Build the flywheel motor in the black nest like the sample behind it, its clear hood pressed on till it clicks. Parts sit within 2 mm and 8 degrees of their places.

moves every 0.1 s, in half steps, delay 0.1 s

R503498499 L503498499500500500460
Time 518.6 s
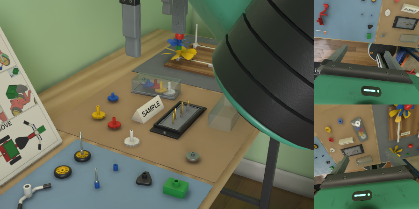C528 R513569501500600500555500583110e588527556 L500556400501600500555500583110e525525315

R502498504 L501504506500504500460
R502498508 L499512516500512500460e484504514
R502498513 L495530535500528500460e473506525
R498500518 L488550554500544500460e465498537
R498500522 L484562565500552500471
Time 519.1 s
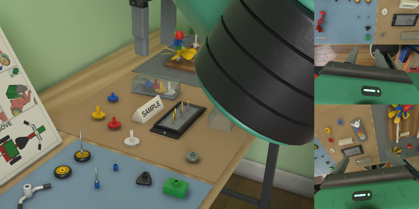C528 R513568502500600500555500583110e588527556 L498561405501600500567500574038e522526317

R500498523 L482568571501556503500
R501498522 L482568571502558501500
R499498521 L483568569502558501500
R499498521 L483568569502558501500e461486567
R499498521 L482570571502560501500
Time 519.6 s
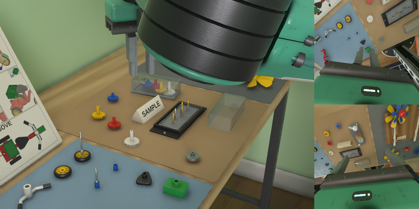C528 R512569508500600500555500583110e589528558 L493580424501600500595499530020e511522331

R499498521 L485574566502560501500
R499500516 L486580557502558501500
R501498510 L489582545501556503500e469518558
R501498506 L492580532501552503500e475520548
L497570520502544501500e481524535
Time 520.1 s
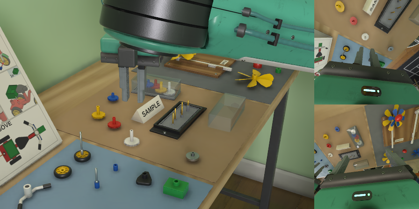C528 R511569513500600500555500583110e591528559 L488602439500600499597500476020e501524349

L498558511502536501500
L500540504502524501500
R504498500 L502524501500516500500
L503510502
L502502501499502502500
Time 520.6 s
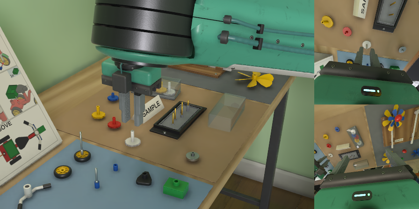C528 R511569513500600500555500583110e591528559 L487614441501600500587499452020e498529354

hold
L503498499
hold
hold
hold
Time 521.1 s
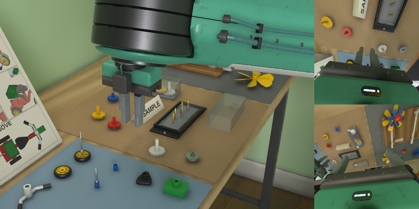C528 R511569513500600500555500583110e591528559 L487615441500600500587500451020e498529354

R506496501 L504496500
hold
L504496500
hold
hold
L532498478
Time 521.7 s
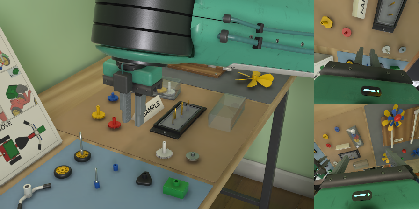C528 R511568513500600500555500583110e591528560 L488614441500600500587500451020e498529354

L565500455e512526451
L578502445
L568502450
L543508472
L517516492
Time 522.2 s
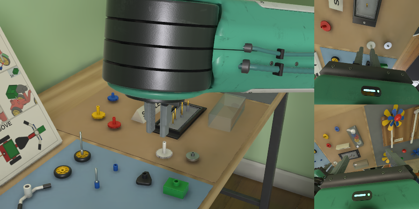C528 R511568513500600500555500583110e591528560 L502615431500600500587500451020e502534342

L504524500
L502526501
L503520499
L503510499
L502502501
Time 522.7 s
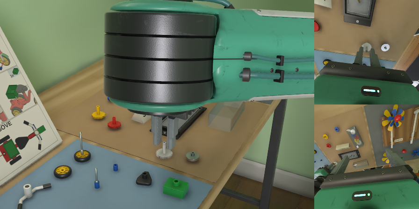C528 R511568513500600500555500583110e591528560 L504621430500600499587500451020e501536342

hold
hold
hold
L502498501500500500487
hold
hold
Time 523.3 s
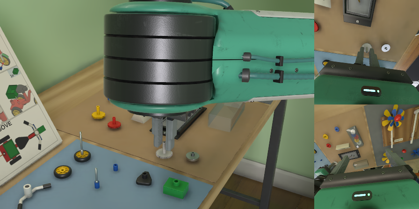C528 R511568513500600500555500583110e591528560 L504621430500600500587500451007e501537342

hold
L503488499
L503474499502500501497
L504452505e506480499
L507432511e504470505
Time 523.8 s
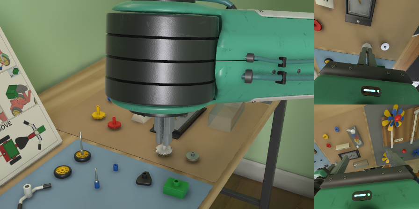C528 R511568513500600500555500583110e591528560 L504618430500600500587500451006e502536341

L511434532498500499507e494466529
L514462561e478470566
L520484583e470476594
L522494591e473476598
L521500581
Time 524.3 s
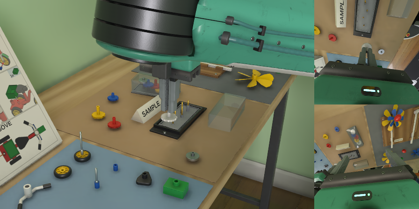C528 R511568513500600500555500583110e591528560 L507607445501600499587499451006e498528353

L516504562
L513510541
L506514520502500501500
L504512509
L503508502
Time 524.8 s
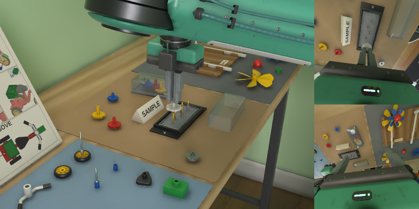C528 R511568513500600500555500583110e591528560 L509610457500600500587500451006e495526370

L503504499
hold
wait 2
L502500501
hold
L500504500
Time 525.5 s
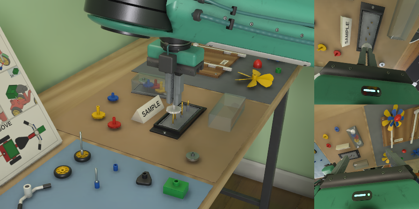C528 R511568513500600500555500583110e591528560 L509611457500600500587500451006e494527370

L500506500
L502508501
L502508501
L503510499
L503510499
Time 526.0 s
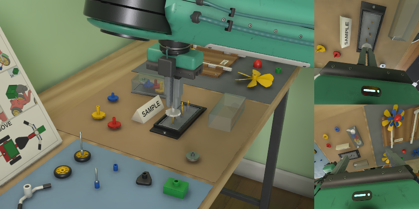C528 R511568513500600500555500583110e591528560 L509613457500600500587500451006e494528371

L503508499
L502508501
L502508501
L502508501
L503508499
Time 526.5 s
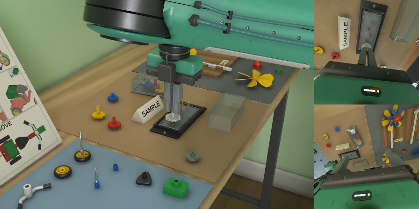C528 R511568513500600500555500583110e591528560 L509616457500600500587500451006e493530371

L503508499
L503508499
L502508501e499500509
L502506501
hold
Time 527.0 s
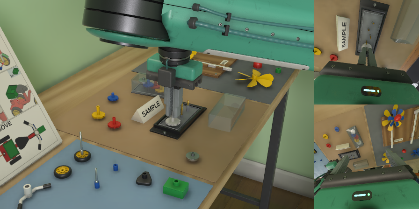C528 R511568513500600500555500583110e591528560 L509619457500600500587500451006e493531372

L503500499
hold
hold
L503496499500500500514
L503492499
L502482501
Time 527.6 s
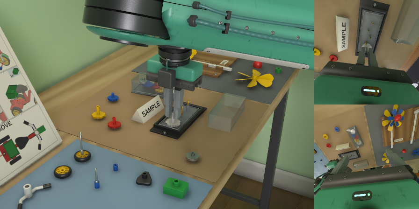C528 R511568513500600500555500583110e591528560 L509619457500600500587500451020e493531372

L494470501
L469464509
L441468515
L424480521e499498513
L418492522e497500520
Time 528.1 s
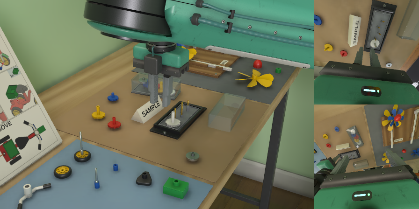C528 R511568513500600500555500583110e591528560 L500612460500600500587500451020e494529371

L415496523
L415498520
L414498522
R503498499 L418500522e494514536
L433506517e495512535
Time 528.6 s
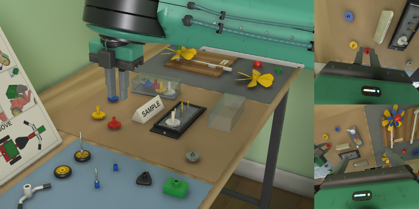C528 R511568513500600500555500583110e591528560 L476612465501600500587499451020e492531376

L452512513e495518527
L474516508e496514521
L491514504
hold
hold
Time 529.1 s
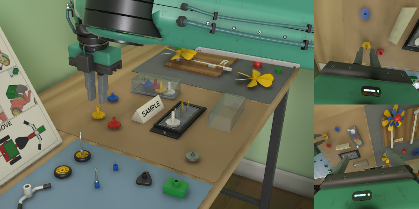C528 R511568513500600500555500583110e591528560 L466616467500600500587500451020e492534382

L503498499
hold
L503500499
L503506499
L503514499
L502520501
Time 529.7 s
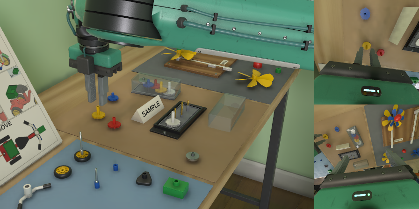C528 R511568513500600500555500583110e591528560 L466617467500600500587500451020e491534382

L502522501
L502516501
L501510498
hold
L503500499
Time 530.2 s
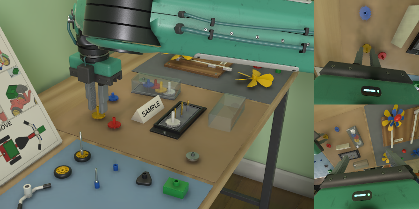C528 R511568513500600500555500583110e591528560 L466622467500600500587500451020e491537382

hold
hold
L502496501500500500486
hold
hold
L503498499
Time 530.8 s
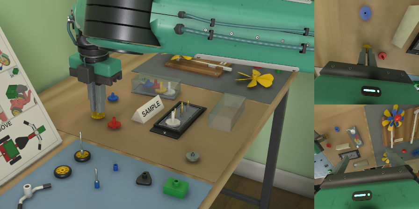C528 R511568513500600500555500583110e591528560 L466622467500600500587500451006e491537382

L503496499
L503480499
L506460499
L517436499e506470494
L537426497e508462486
L568446493e507470485
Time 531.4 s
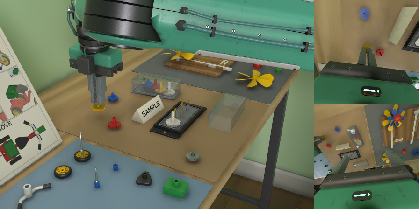C528 R511568513500600500555500583110e591528560 L467614467500600500587500451006e492534381

L592478488e505482484
L600496486e504488486
L604500487e504490490
L604500487e503490495
L600500486e503490499
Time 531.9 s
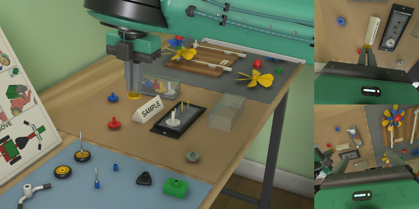C528 R511568513500600500555500583110e591528560 L490608465500600500587500451006e494527375

L586502490
L566506491
L541510495
L520514498
L507512500
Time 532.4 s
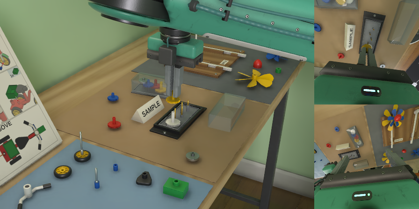C528 R511568513500600500555500583110e591528560 L510609462500600500587500451006e494525375

L504506500
L502502501
hold
hold
hold
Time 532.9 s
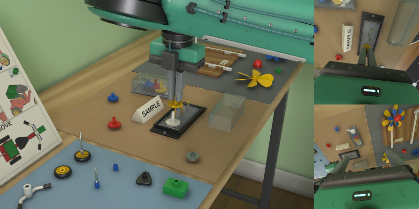C528 R511568513500600500555500583110e591528560 L510611463500600500587500451006e494527376

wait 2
L503502502
L503506502
L502508501
L501510498
L503510499
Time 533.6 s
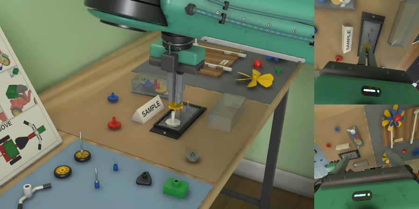C528 R511568513500600500555500583110e591528560 L510613463500600500587500451006e493527376

L503508499
L502508501
L502508501
L503508499
L503508499
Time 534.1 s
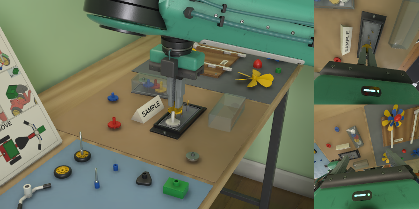C528 R511568513500600500555500583110e591528560 L510616463500600500587500451006e493529377

L503510499e499500509
L502510501
L502508501
L503508499
L503506499
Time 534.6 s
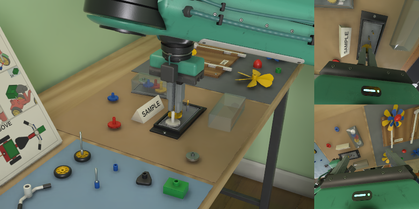C528 R511568513500600500555500583110e591528560 L510619463500600500587500451006e493529378

hold
hold
L503496499500500500514
L502492501
L500482500
L494470499
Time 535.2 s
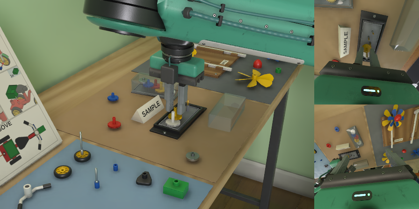C528 R511568513500600500555500583110e591528560 L510619463500600500587500451020e493530378

L466466493
L438468490
L420480486
L413492484e502506482
L412498486e501504487
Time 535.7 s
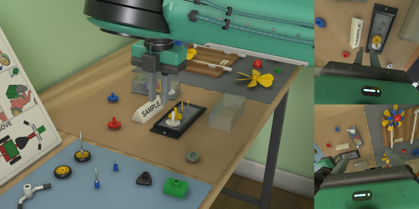C528 R511568513500600500555500583110e591528560 L498612461500600500587500451020e493529372

L414498487
L432506489
L450514490
L473516495
L491514499
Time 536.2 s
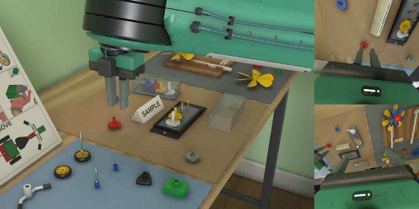C528 R511568513500600500555500583110e591528560 L478614457501600500587499451020e493532369

hold
L502500501
hold
hold
L502506501
L502516501
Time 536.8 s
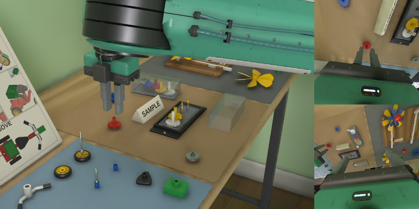C528 R511568513500600500555500583110e591528560 L476616457500600500587500451020e493533369

L503524499
L504526500
L504520500
L502512501
hold
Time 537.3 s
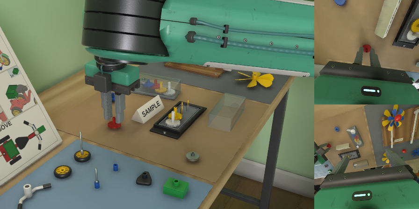C528 R511568513500600500555500583110e591528560 L476622457500600500587500451020e492536370

L503500499
hold
hold
L502498501500500500486
hold
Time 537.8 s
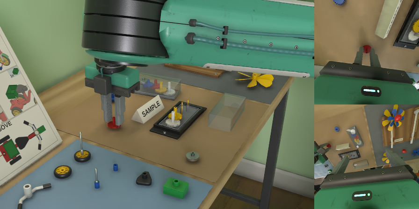C528 R511568513500600500555500583110e591528560 L476623457500600500587500451020e492536370

hold
hold
L503494499
L503480499e501488506
L504462500
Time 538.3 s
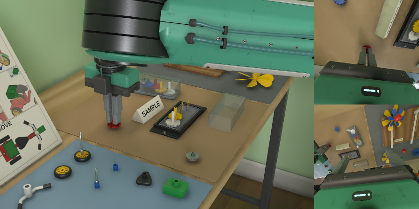C528 R511568513500600500555500583110e591528560 L476622457500600500587500451006e492536370

L512440503
L526428504
L552448511e506472506
L579476516
L592492519
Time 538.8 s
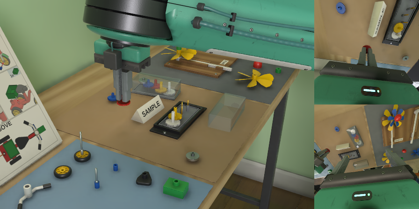C528 R511568513500600500555500583110e591528560 L484609458500600500587500451006e494529369

L591498521
L593500520
L592500519e500484538
L577502517
L558504512
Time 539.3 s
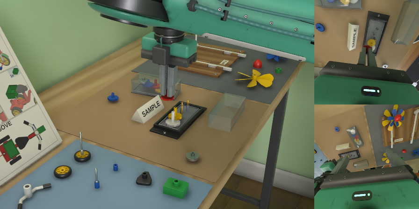C528 R511568513500600500555500583110e591528560 L508609464500600500587500451006e494525376

L536510506
L517512503500500500500
L507510500
L504506500
hold
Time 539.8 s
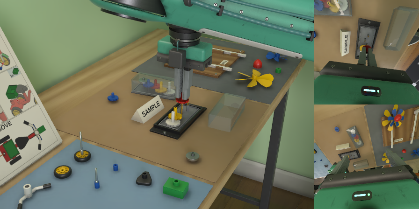C528 R511568513500600500555500583110e591528559 L514612465500600500587500451006e494525380

L502500501
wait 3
L503500499
L503504499
L502506501
L502508501
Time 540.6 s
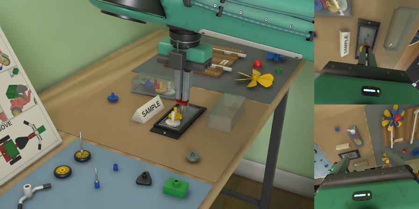C528 R511568513500600500555500583110e591528560 L515613466500600500587500451006e493526381

L503510499
L503510499
L503508499
L501508498
L500508500
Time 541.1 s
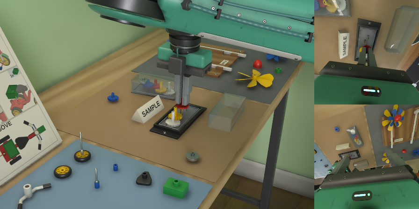C528 R511568513500600500555500583110e591528560 L515616466500600500587500451006e493528382

L502508501
L503508499
L503508499
L503508499
L502508501
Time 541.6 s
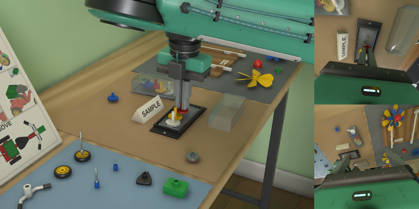C528 R511568513500600500555500583110e591528560 L514618466500600500587500451006e493529382

L502504501
hold
hold
L503496499500500500514
L502492501
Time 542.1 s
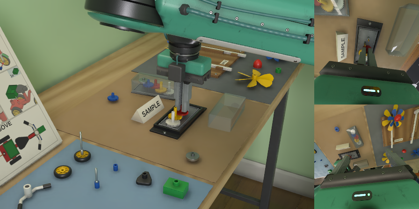C528 R511568513500600500555500583110e591528560 L515620466500600500587500451010e492530382

L500480500
L493470503e504484500
L470466519e503484507
L442470537e501492517
L425482545
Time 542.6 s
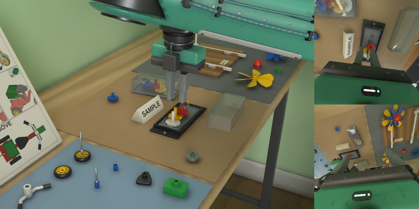C528 R511568513500600500555500583110e591528560 L509613469500600500587500451020e493527382

L421492548
L419496549
L419498549e499514544
L419498549e500516549
L421500548e501518555
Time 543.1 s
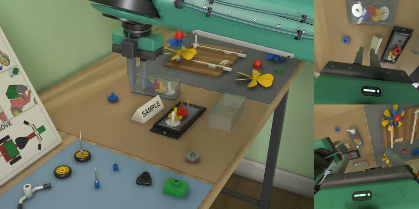C528 R511568513500600500555500583110e591528560 L486612481501600500587499451020e492530391

L435508540
L453512530
L473516517
L490516505
hold
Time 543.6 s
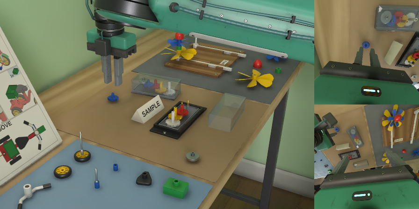C528 R511568513500600500555500583110e591528560 L473615489500600499587499451020e493535401

L503500499
hold
L502498501
L502500501
L503508499
L501518498
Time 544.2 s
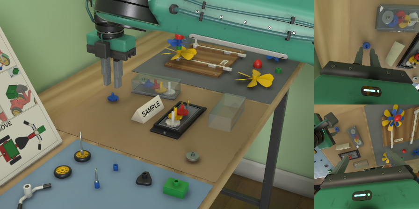C528 R511568513500600500555500583110e591528560 L472616490500600500587500451020e492536402

L500526500
L500528500
L503522499
L503512499
L503504499
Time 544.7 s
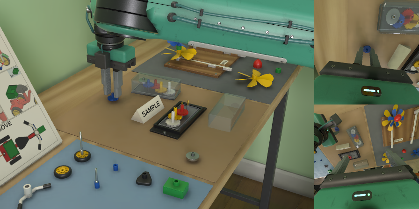C528 R511568513500600500555500583110e591528560 L472623489500600500587500451020e492539403

hold
hold
L503498499500500500486
hold
hold
hold
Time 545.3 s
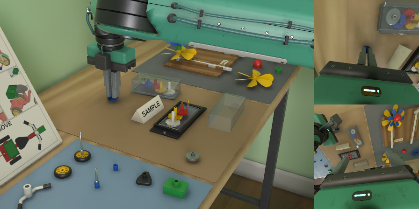C528 R511568513500600500555500583110e591528560 L472624489500600500587500451006e492540403

L502488501e503492507
L502470501
L509446496
L524426487
L550434477e503462469
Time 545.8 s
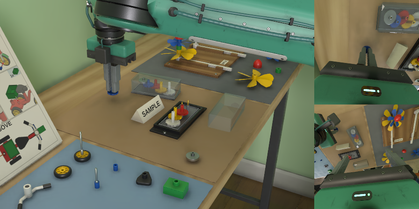C528 R511568513500600500555500583110e591528560 L473618489500600500587500451006e492536402

L576466464e501468463
L592490458e501478461
L596498455e500486465
L598500455e501486468
L598500455e502486473
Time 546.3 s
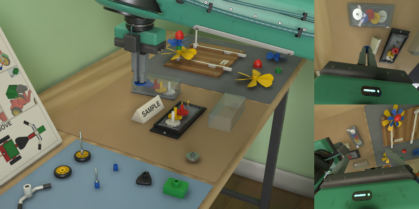C528 R511568513500600500555500583110e591528560 L492609480500600500587500451006e493528391

L589502458e503490480
L572506467e500498488
L551510478e499502497
L528514489
L512512496
